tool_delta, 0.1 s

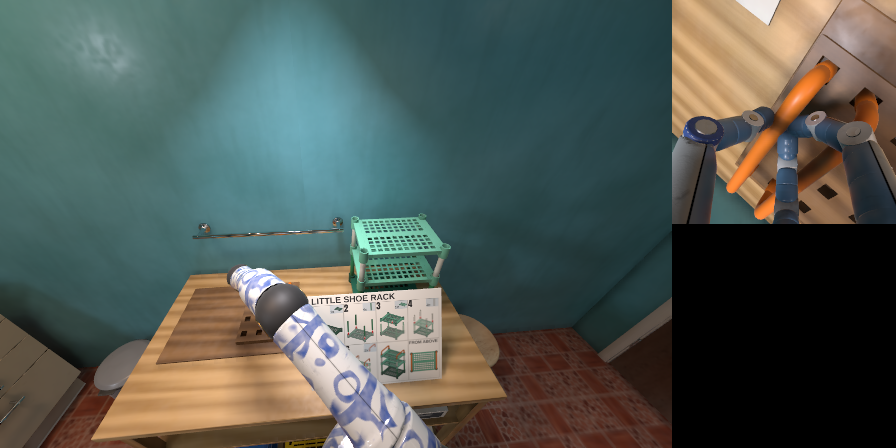R -191 738 510, 39 91 16, -91 40 -8, 9, tips 0 -18 146, 7 8 143, -6 7 142. Base. Camera 826, 0 56 83, 100 0 0

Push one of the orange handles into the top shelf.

R497491480500500500491t500522488i491484491m509485492 B500500500
